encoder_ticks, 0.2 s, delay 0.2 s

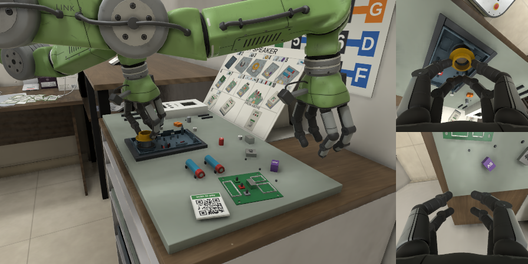R joints 14 42 31 29 147 109 44, 705 -342 965, 20 -1 -98, 5 100 0, 34, tips 18 -25 147, 18 25 147, -18 25 147, -18 -25 147. L joints -42 -21 73 59 115 137 110, 419 -39 930, 18 12 -98, -55 84 0, 32, tips 19 23 147, 18 -25 147, -18 -5 146, -18 7 146. Torso joints 746. Base. Camera 272 -703 1184, 37 85 -36, 92 -40 1
2205,2521,2401,2373,3720,3289,2554,34,18,-25,147,18,25,147,-18,25,147,-18,-25,147,1564,1812,2881,2714,3362,3603,3297,32,19,23,147,18,-25,147,-18,-5,146,-18,7,146,746,0,0,2048

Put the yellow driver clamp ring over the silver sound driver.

2205,2521,2401,2373,3720,3289,2554,34,18,-25,147,18,25,147,-18,25,147,-18,-25,147,1562,1813,2856,2729,3379,3582,3318,17,19,16,145,17,-12,143,-18,6,142,-18,-3,141,746,0,0,2048
